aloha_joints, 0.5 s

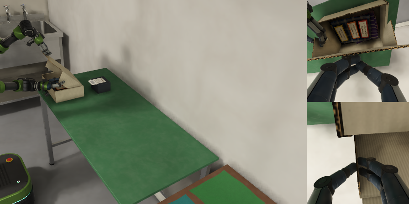R joints -32 -9 77 -99 -72 22, 550 -132 151, 100 4 0, -4 100 -3, 0, tips 0 -9 144, 12 6 145, -12 6 146. L joints -32 8 119 -46 -103 -89, 532 47 297, 44 -16 -88, 35 94 0, 0, tips 0 5 145, 12 -3 146, -12 -4 146. Torso joints 795. Base. Camera -20 -1814 1071, 54 66 -52, 80 -59 9
[-0.556, 0.136, 2.075, -0.806, -1.796, -1.552, 0.00, 0.000, 0.005, 0.145, 0.012, -0.003, 0.146, -0.012, -0.004, 0.146, -0.557, -0.149, 1.342, -1.729, -1.251, 0.382, 0.00, 0.000, -0.009, 0.144, 0.012, 0.006, 0.145, -0.012, 0.006, 0.146, 0.795, 0.000, 0.000, 0.000]

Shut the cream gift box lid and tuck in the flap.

[-0.593, 0.025, 2.107, -0.811, -1.723, -1.445, 0.00, 0.000, 0.004, 0.144, 0.012, -0.002, 0.145, -0.012, -0.004, 0.146, -0.558, -0.148, 1.341, -1.728, -1.252, 0.381, 0.00, 0.000, 0.009, 0.136, 0.012, -0.012, 0.136, -0.012, -0.004, 0.141, 0.795, 0.000, 0.000, 0.000]
